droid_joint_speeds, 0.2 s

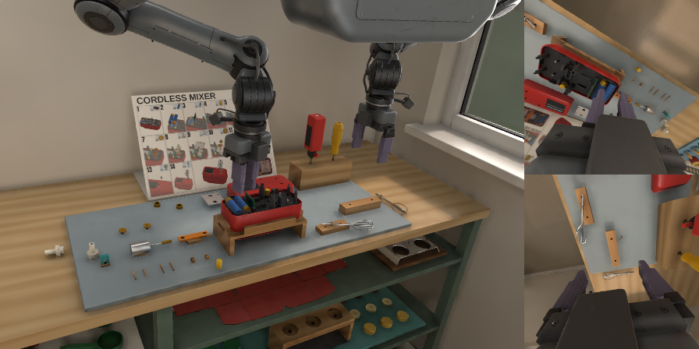R joints 64 59 -110 126 -61 -35 57, 254 -257 201, 0 0 -100, 100 5 0, 94. L joints 63 28 -119 126 -71 -45 29, 192 132 188, 3 1 -100, -36 93 0, 26. Torso joints 779. Base. Camera -599 491 642, 80 -41 -44, -42 -91 7

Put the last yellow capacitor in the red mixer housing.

[0.00, 0.00, 0.00, 0.00, 0.00, 0.00, 0.00, 0.00, -0.42, 0.23, -0.28, -0.08, 0.27, -0.68, 0.44, 0.72, 0.000, 0.000, 0.000, 0.00]
